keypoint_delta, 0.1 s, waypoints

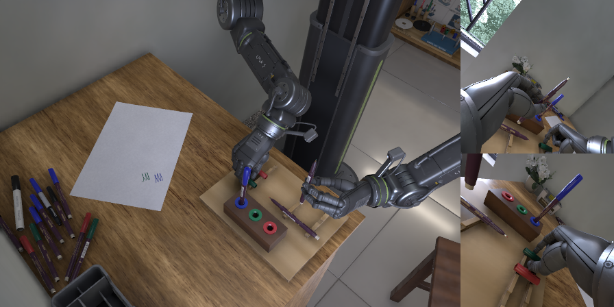R 58 733 496, -11 99 -11, -70 -16 -69, 9, tips 13 24 105, 13 55 105, 6 37 62, -8 34 55, -18 33 50. L 166 635 416, -92 0 40, 40 12 91, 4, tips 12 -31 104, 19 -48 105, 5 -48 105, -8 -36 47, -18 -35 43. Base. Camera 763, 2 79 61, 100 -2 0

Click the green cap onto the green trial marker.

R500500500494498494507501506t500507500i500494500m500500500r500500500l500500499 L500500500498499495501500503t500489496i500505498m500506498r500501501l500500500 B500500500
